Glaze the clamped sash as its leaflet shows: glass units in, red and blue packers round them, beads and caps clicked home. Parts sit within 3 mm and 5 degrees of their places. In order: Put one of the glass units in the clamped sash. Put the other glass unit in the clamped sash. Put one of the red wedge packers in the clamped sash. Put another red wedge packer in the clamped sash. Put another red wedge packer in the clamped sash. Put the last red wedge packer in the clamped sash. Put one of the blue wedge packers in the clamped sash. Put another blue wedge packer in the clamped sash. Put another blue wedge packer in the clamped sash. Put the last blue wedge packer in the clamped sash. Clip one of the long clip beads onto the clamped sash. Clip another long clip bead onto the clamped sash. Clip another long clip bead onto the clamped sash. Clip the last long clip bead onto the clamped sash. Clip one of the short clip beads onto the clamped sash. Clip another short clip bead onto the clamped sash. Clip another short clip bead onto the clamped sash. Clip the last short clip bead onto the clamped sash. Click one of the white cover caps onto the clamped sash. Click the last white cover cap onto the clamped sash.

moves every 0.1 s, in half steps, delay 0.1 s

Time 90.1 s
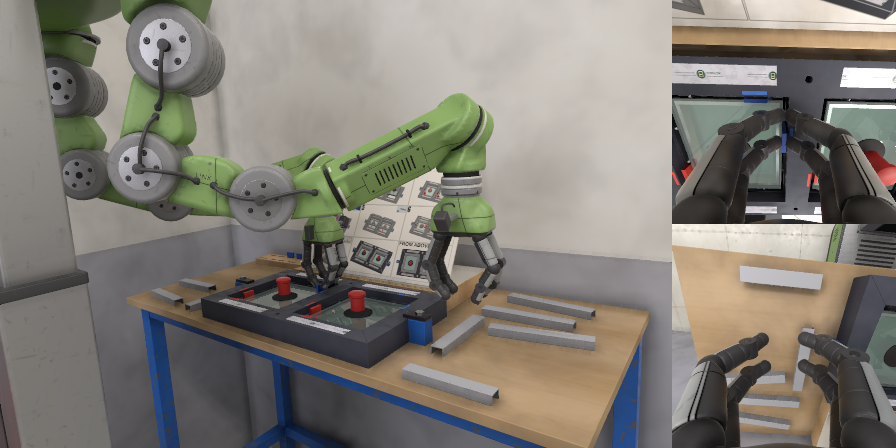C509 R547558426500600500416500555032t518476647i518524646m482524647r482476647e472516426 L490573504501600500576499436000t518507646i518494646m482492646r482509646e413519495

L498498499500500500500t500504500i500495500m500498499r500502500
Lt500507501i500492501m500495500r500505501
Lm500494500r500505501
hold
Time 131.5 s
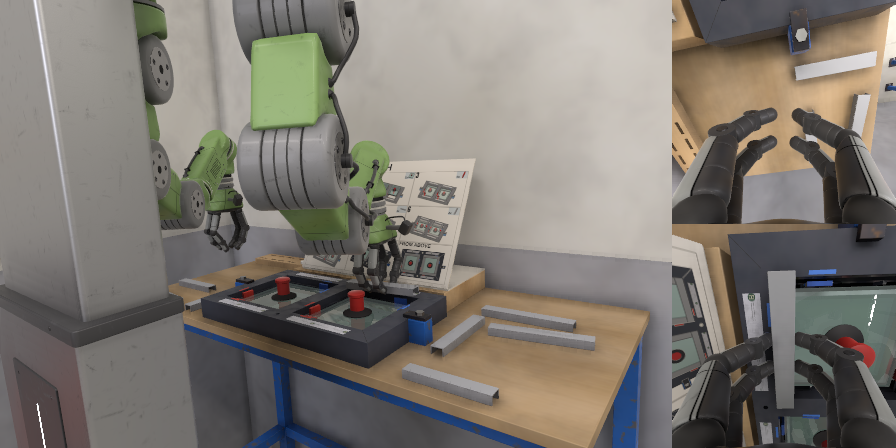C509 R519572487508600501436506423019t518483646i518517646m482517646r482483646e498525414 L425558553500600500422500438015t518516647i518485647m482484647r482515646e419522481

R498508496
hold
R498502503
R499500502502500504500
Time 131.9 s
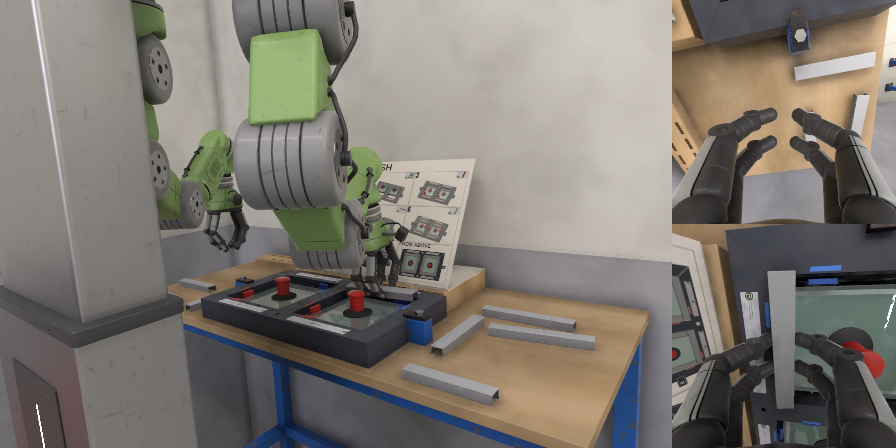C509 R519574487512599507437513424019t518483646i518517646m482517646r482483646e496529409 L425558553500600500422501438015t518516647i518485647m482484647r482515646e419522481

R499500497507498508500
R502500497
Rt500509496i500487495m500487495r500513495
Rt500503499i500495499m500495499r500505499
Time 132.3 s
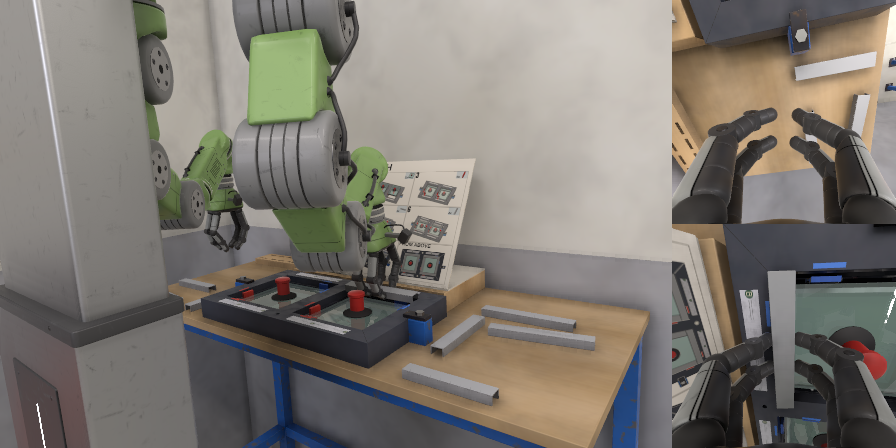C509 R519574487508599510437513423019t519483646i518517646m482517646r482483646e496530408 L425558553500600500422501438015t518516647i518485647m482484647r482515646e419522481

R501500498t500499500i500501500m500501500r500499500
Rt500499500i500501500m500501500r500499500
Rt500498500i500501500m500501500r500498500
Rt500498500i500502500m500502500r500498500
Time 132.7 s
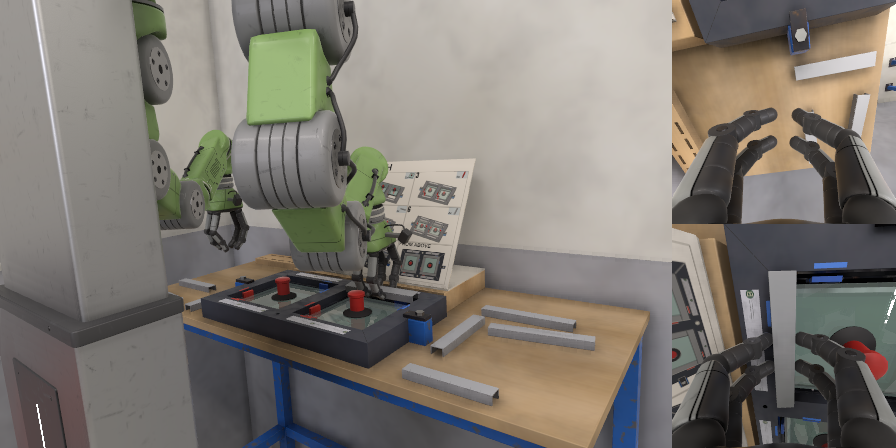C509 R519574487508599510437513423023t519481646i518520646m482520647r482481646e496530408 L425558553501600500422501438015t518516647i518485647m482484647r482515646e419522481

Rt500498500r500497500
Rr500497500
Rt500499500
Rr500499500
R499498497499500502500t500502500i500498500m500497500r500501500
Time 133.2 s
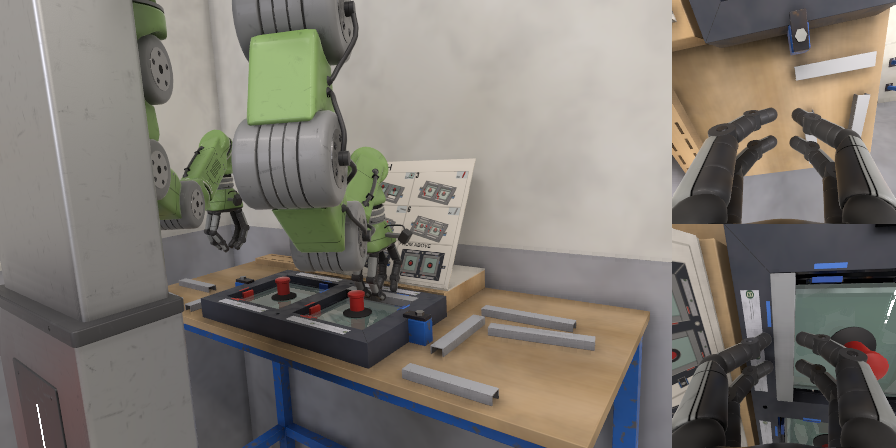C509 R519574487508599510437513423027t519479646i518521646m482521647r482478646e496530408 L425558553500600500422501438015t518516647i518485647m482484647r482515646e419522481

R500490500490500510500t500504500i500496500m500495500r500503500
R503482502482500515500
R503484502486500513500t500504501i500496501m500495500r500503501
Rt500504501i500496501m500495500r500503501
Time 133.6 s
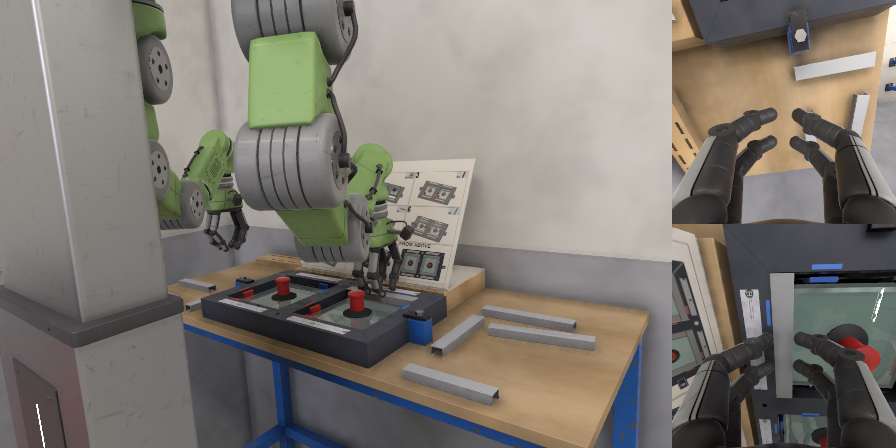C509 R519572488502600503437504423021t519482646i518518646m482517647r482480646e498527413 L425558552500600500422501438015t518516647i518485647m482484647r482515646e419523481

Rt500504500i500495500m500495500r500504500
Rt500506500i500494500m500495500r500505500
Rt500506500i500494500m500495500r500505500
R501498498t500505500i500494500m500495500r500505500
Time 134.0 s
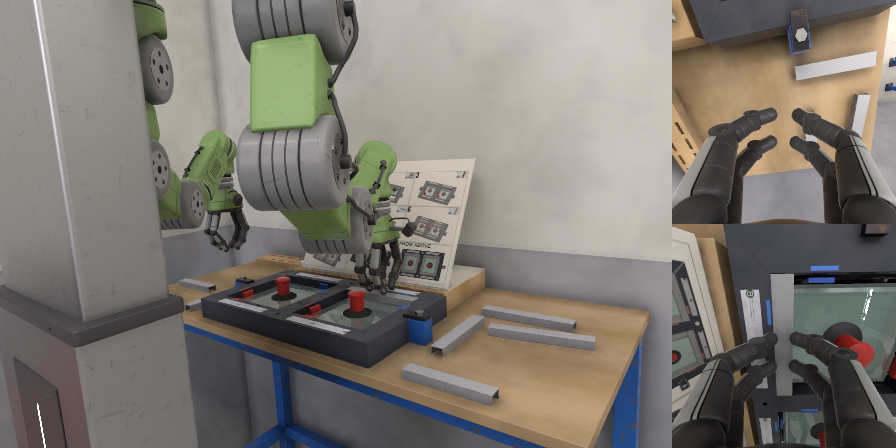C509 R519572488500600500437500423011t519487647i518513647m482512647r482484647e499525415 L425558553500600500422501438015t518516647i518485647m482484647r482515646e419522480

Rt500505500i500494500m500495500r500505500
R499500497t500505500i500494500m500495500r500505500
Rr500505500
Ri500497499r500505500
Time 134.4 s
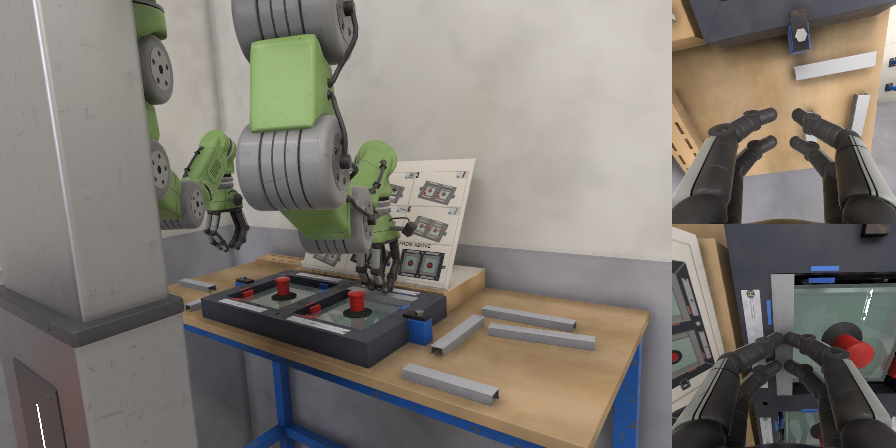C509 R519572488500600500437500423000t519493647i518507647m482506647r482490647e499525415 L425558553500600500422500438015t518516647i518485647m482484647r482515646e419522481

R500500496t500503499i500495498m500497499r500503499
R499502495t500505498i500493497m500494498r500505498
R499504497r500504498
R499508497
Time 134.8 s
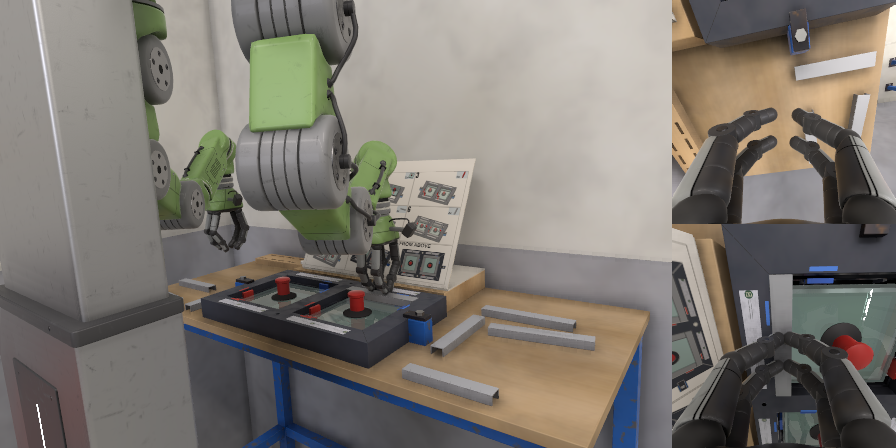C509 R519572487500600500437500423000t519494647i518507648m482505647r482492647e499526414 L425558553500600500422501438015t518516647i518485647m482484647r482515646e419522481

R499512497
R499516497
R499522497t500508496i500488495m500490495r500509496
R499528497t500512494i500482491m500484491r500516492
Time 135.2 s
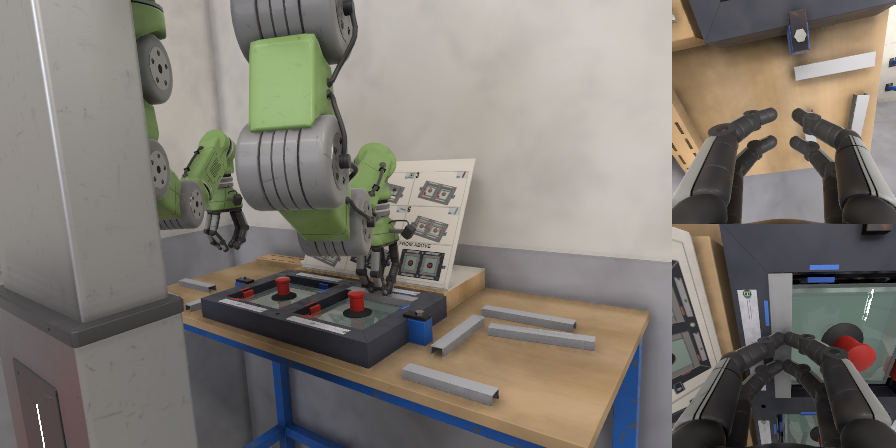C509 R519573487501600500436501423000t519495647i518507647m482505647r482492647e499526414 L425558552501600500422501438015t518516647i518485647m482484647r482515646e419522481

R501530498t500515492i500478489m500480489r500520490
Ri500477489r500520490
R500528496
R500528496499500502500
hold
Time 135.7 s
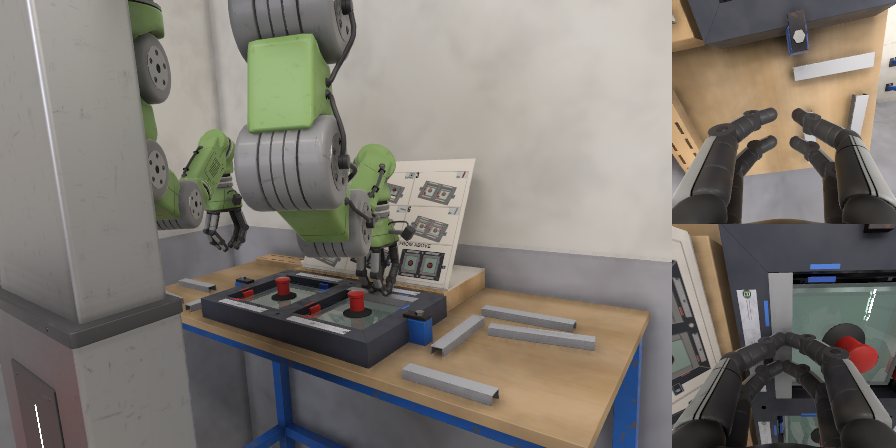C509 R519573487501600501436501423000t519496646i518506646m482503646r482493646e499526415 L425557552501600501422501438015t518516647i518485647m482484647r482515646e419523481

hold
R500516496
R499504497
R499492497
R503482495i500479489r500519490
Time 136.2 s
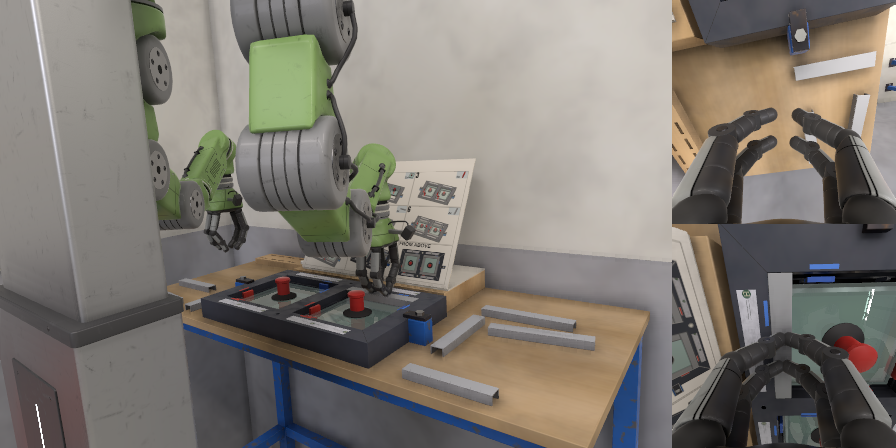C509 R518573487501600500436500423000t519496646i518506647m482503646r482493646e499526414 L425558553500600500422501438015t518516647i518485647m482484647r482515646e419523481

R524476479t500506496i500487493m500490494r500511494
R548480461t500492499i500505498m500507499r500495499
R574490444t500482500i500517499m500519500r500485500
R592498433t500483501i500518501m500519501r500484501
